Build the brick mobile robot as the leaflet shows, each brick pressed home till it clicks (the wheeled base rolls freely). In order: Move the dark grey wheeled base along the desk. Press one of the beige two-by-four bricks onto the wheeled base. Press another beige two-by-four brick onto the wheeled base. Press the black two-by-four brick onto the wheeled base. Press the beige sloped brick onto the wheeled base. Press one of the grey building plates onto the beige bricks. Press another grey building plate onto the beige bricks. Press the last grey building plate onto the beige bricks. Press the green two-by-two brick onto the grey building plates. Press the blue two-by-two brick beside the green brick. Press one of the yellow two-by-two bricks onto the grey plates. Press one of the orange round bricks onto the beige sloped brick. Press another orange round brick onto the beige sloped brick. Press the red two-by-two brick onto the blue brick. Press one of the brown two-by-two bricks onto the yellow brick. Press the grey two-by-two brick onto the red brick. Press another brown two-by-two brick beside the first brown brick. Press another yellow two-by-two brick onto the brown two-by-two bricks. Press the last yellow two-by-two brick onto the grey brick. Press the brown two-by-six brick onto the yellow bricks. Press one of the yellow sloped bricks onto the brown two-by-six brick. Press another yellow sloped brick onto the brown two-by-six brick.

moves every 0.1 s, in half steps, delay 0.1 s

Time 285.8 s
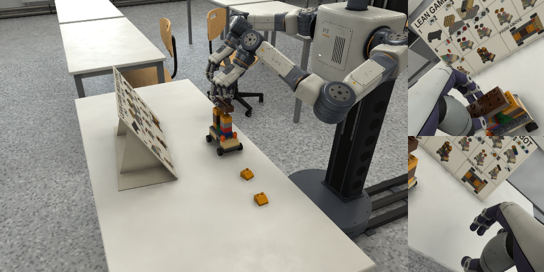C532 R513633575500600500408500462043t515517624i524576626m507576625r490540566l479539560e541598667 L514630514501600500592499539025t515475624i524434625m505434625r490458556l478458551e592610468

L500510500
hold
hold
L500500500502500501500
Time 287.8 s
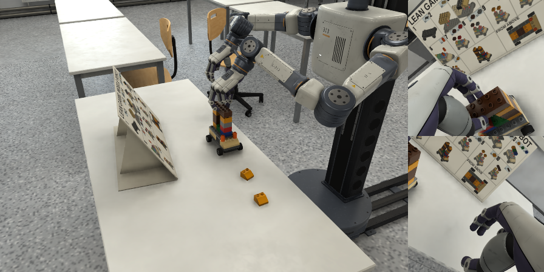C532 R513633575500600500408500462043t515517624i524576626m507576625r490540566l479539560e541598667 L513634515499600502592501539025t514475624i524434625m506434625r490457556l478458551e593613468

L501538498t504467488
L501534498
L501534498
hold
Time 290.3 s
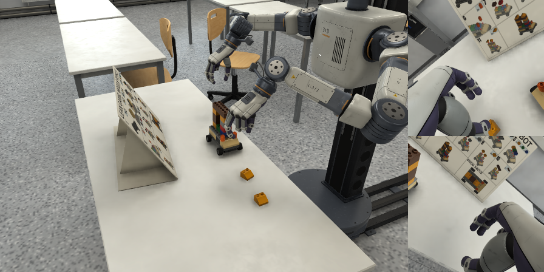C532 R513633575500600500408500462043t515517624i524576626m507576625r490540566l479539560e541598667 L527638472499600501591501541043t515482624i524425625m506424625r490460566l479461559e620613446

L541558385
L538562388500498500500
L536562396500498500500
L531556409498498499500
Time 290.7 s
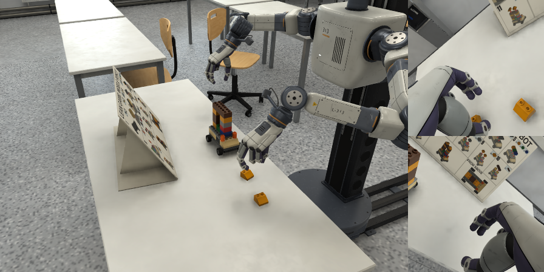C532 R513633575500600500408500462043t515517624i524576626m507576625r490540566l479539560e541598667 L536651448500600501591500542043t515482624i524425625m506424625r490460566l479461559e637615440

L523546436
L513536460
L506522481
hold
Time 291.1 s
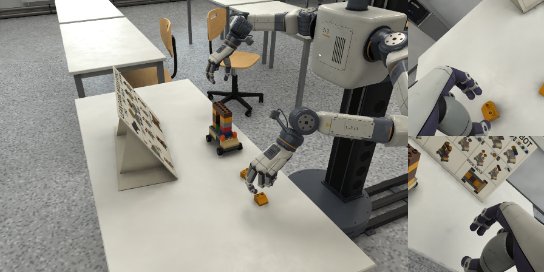C532 R513633575500600500408500462043t515517624i524576626m507576625r490540566l479539560e541598667 L540659435500600500590500543043t515482624i524425625m506424625r490460566l479461559e644616439

hold
hold
L499510502e496496499
L497520501
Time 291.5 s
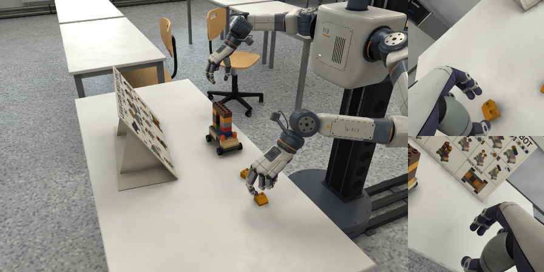C532 R513633575500600500408500462043t515517624i524576626m507576625r490540566l479539560e541598667 L540660435500600500590500543043t515482624i524425625m506424625r490460566l479461559e645616439

L498530499
L497536501
L500532500500498500500
L500524500t500495500i500505500m500505500
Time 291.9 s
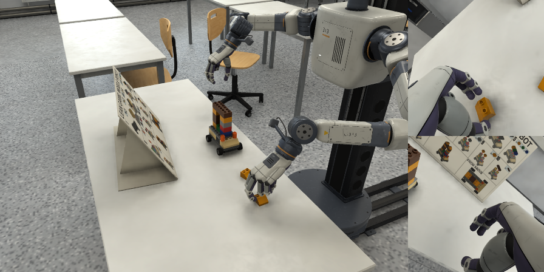C532 R513633575500600500408500462043t515517624i524576626m507576625r490540566l479539560e541598667 L539666436500600500590500543043t515482624i524425625m506424625r490460566l479461559e645618440

L500514500
L500506500t500495500i500505500m500505500
L500502500t500496500i500505500m500505500
L500502500t500496500i500505500m500505500
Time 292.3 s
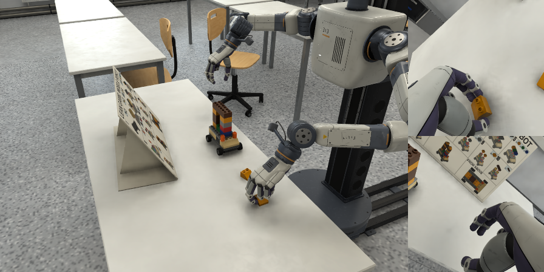C532 R513633575500600500408500462043t515517624i524576626m507576625r490540566l479539560e541598667 L539669435500600500590500543032t515477624i524430625m506429625r490460566l479461559e644619440

Lt500496500i500505500m500505500
L500496500t501494499i500502499m500503499
L500484500t502481495i499508498m500508497r500500498l500500498
L499466502t503469489i498513496m499513494r500500497
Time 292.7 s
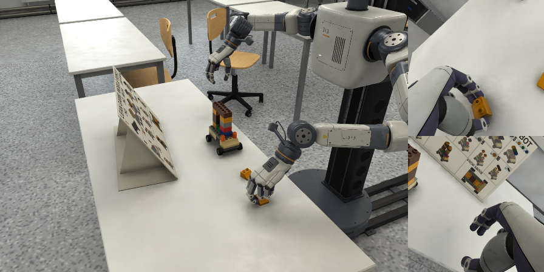C532 R513633575500600500408500462043t515517624i524576626m507576625r490540566l479539560e541598667 L539669436500600500590500543028t515476625i524433625m506433626r490460566l479461559e645619440

L494452519t503467487i498516495m499515493r500500497l501500497
L487444540500502500500t503467487i498518494m499517493r500500497
L477434570r500500497l501499498
L468426593r500500497l500500498
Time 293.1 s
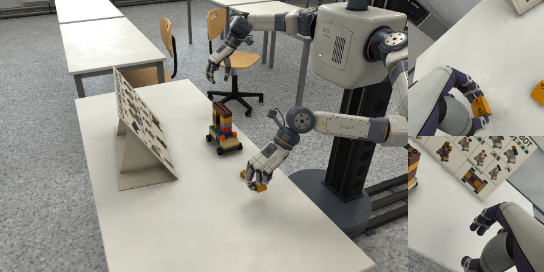C532 R513633575500600500408500462043t515517624i524576626m507576625r490540566l479539560e541598667 L538658441500600500590500543025t515473624i524433625m506433625r490460562l479461556e643617440

L464424606500502500500r500500497l500500498e433488512
L462426610e426482516
L464430612501502498500r500499497l500499498e419484524
L464432612
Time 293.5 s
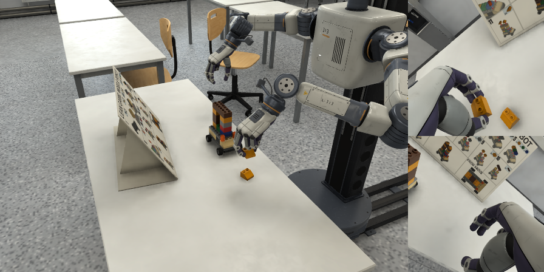C532 R513633575500600500408500462043t515517624i524576626m507576625r490540566l479539560e541598667 L530643463499600500591501542025t515473624i524433625m506433625r490460559l479460554e630614442

L463436614500502500500
L461438615500502500500r500499499l500499498
L461444615
L463454614501502498500
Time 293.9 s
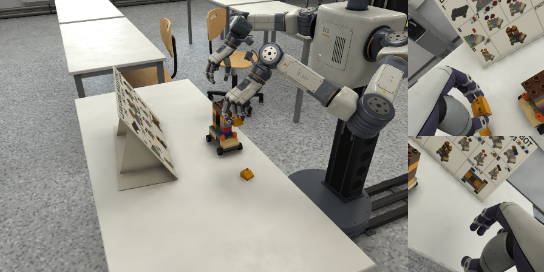C532 R513633575500600500408500462043t515517624i524576626m507576625r490540566l479539560e541598667 L523629488500600500591500541025t515473624i524433625m506433625r490458557l478459551e611611451

L468474599r499499499l500499500e430480555
L475496578500502500500e450486543
L486518544e477504524
L494530517
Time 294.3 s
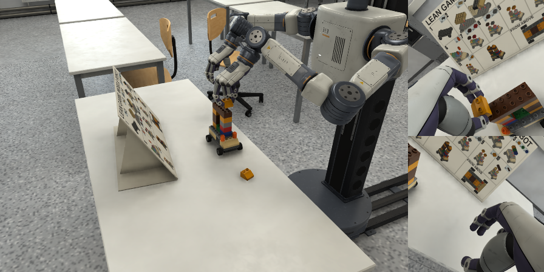C532 R513633575500600500408500462043t515517624i524576626m507576625r490540566l479539560e541598667 L517625507500600500592500540025t515473624i524433625m506433625r490457556l478458551e596607462

L499524502
hold
hold
hold
L499502502500498500500
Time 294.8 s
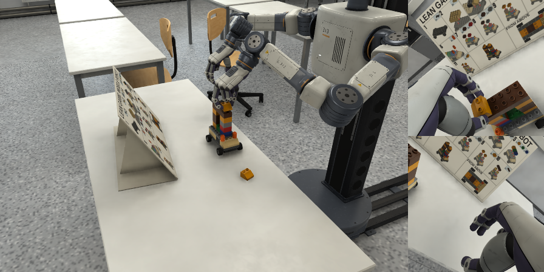C532 R513633575500600500408500462043t515517624i524576626m507576625r490540566l479539560e541598667 L516629508500600500592500540025t515473624i524433625m506433625r489457556l478458551e596610464

L499504504
L499504504500498500500
L498504499
L498504499
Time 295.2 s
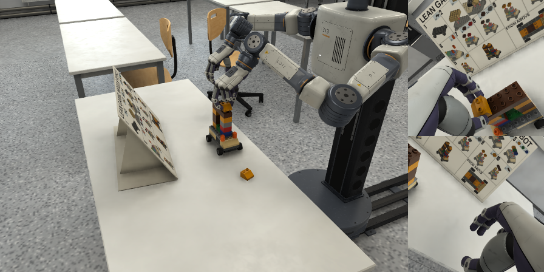C532 R513633575500600500408500462043t515517624i524576626m507576625r490540566l479539560e541598667 L516629509500600500591500541025t515473624i524433625m506433625r489457556l478458551e595610464

L500506500
L500504500
hold
hold
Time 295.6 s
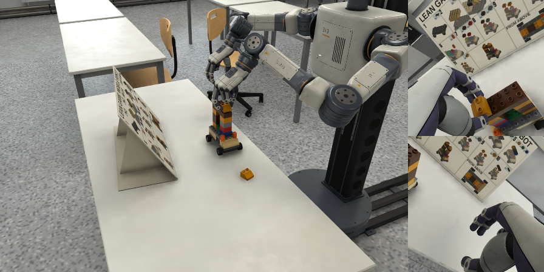C532 R513633575500600500408500462043t515517624i524576626m507576625r490540566l479539560e541598667 L516630508500600500591500541025t515473624i524433625m506433625r489457556l478458551e595610464

hold
L501500498
L501498498
hold
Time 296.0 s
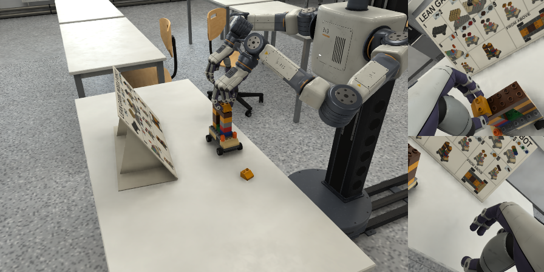C532 R513633575500600500408500462043t515517624i524576626m507576625r490540566l479539560e541598667 L516630508500600500591500541025t515473624i524433625m506433625r489457556l478458551e595610464

L500502500
L500508500
L500512500
L500518500
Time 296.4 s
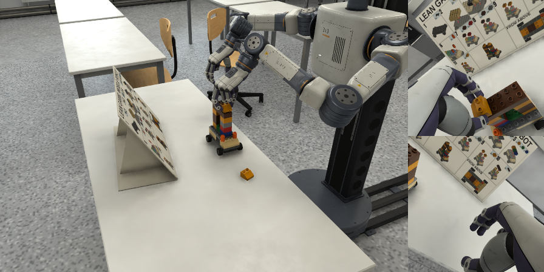C532 R513633575500600500408500462043t515517624i524576626m507576625r490540566l479539560e541598667 L516630508500600500591500541025t515473624i524433625m506433625r489457556l478458551e596610464

L500524500
L501528498
L501532498
hold
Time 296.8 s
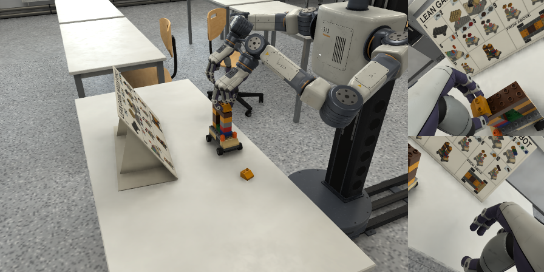C532 R513633575500600500408500462043t515517624i524576626m507576625r490540566l479539560e541598667 L516630508498600500591502541025t515474624i524433625m506433625r489457556l478458551e596611464

hold
hold
hold
L500512500501500498500
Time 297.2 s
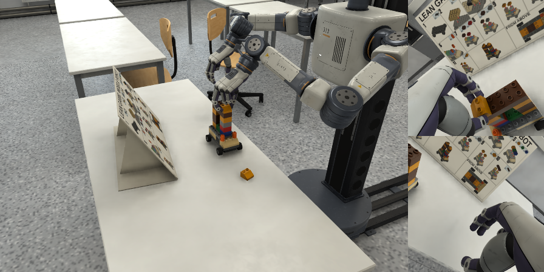C532 R513633575500600500408500462043t515517624i524576626m507576625r490540566l479539560e541598667 L516631508498600500591501541025t515474624i524434625m506433625r489457556l478458551e596612464

L500502500500500500500t503475492i498513497m499512496
L500500500t501491498i499504499m500505499
L500500500t500501500i500499500m500499500
L500500500t500503500i500497500m500497500
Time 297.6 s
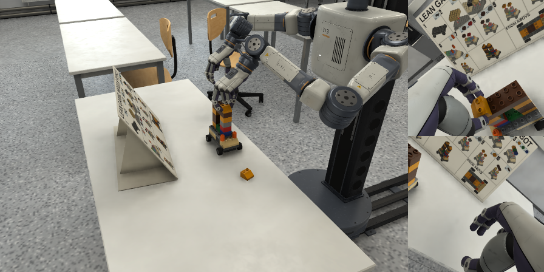C532 R513633575500600500408500462043t515517624i524576626m507576625r490540566l479539560e541598667 L516631509498600500591501541027t515475624i524433625m506432625r489457556l478458551e596611464

L500496500t500504500i500495500m500495500
L500480500t500508500i500491500m500492500r500501502l501502503
L501464498500502500500t500506500i500494500m500494500r500502506l500501503
L502458494500514500500t500503500m500497500r500501504l500501504
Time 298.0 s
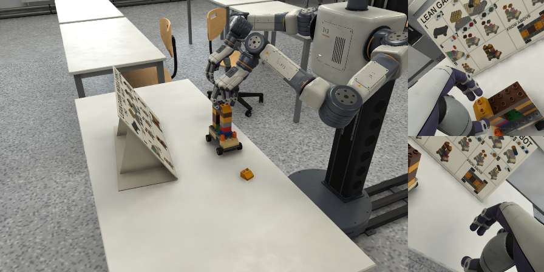C532 R513633575500600500408500462043t515517624i524576626m507576625r490540566l479539560e541598667 L516628508499600500591501541041t515481624i524425625m506425625r490458558l478459552e596611464

L505462485500528500500l500501502
L509476471499552497500r500500502l501502504
L515494461499570497500l501501504e549496453
L517510455499580497500r500500502l501501503e558504451
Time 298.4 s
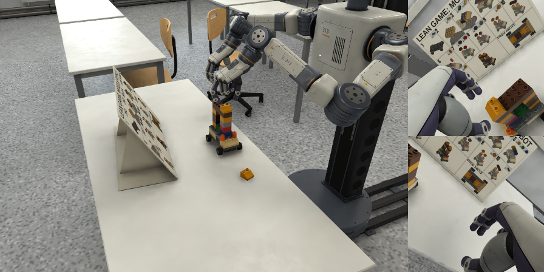C532 R513633575500600500408500462043t515517624i524576626m507576625r490540566l479539560e541598667 L517622504500600499599500514043t515482624i524424625m506424625r490459562l478461557e598607460

L517518453499584497500r500500502
L517522455499584497500r500500502l500500501
L516526457499584497500r500500502
L516530457498584499500
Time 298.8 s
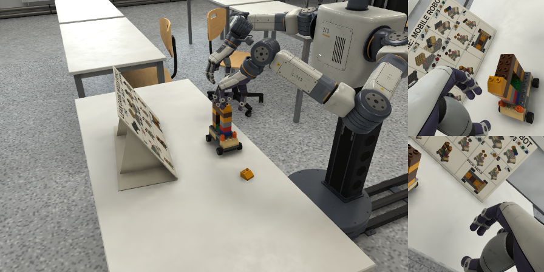C532 R513633575500600500408500462043t515517624i524576626m507576625r490540566l479539560e541598667 L521626495501600498590498456043t515482624i524424625m506424625r490459564l478461559e608608452

L517532455498586499500r500501501
L517534455498586499500
L517536455497586501500
L516538457496586501500
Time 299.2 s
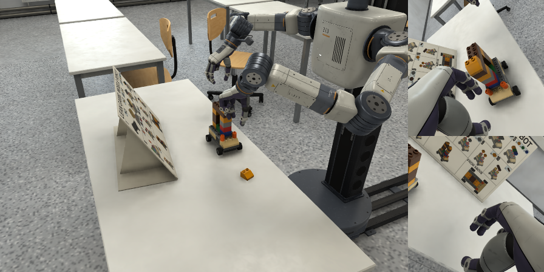C532 R513633575500600500408500462043t515517624i524576626m507576625r490540566l479539560e541598667 L524632485500600496547497412043t515482624i524424625m506424625r490460566l478461559e609610452

L517540455496584501500
L518544457495584503500
L518546457497584503500
L517552455497586503500e462478528
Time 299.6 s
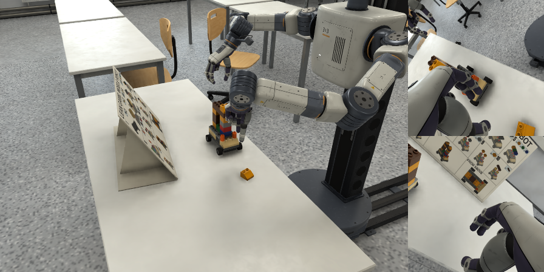C532 R513633575500600500408500462043t515517624i524576626m507576625r490540566l479539560e541598667 L528641476495600495488495401043t515482624i524424625m506424625r490460566l478461559e602609457

L516554457495584503500e465468522
L515556459495574503500e473472519
L513554466497562501500e476488522
L508550475499542502500e484502518
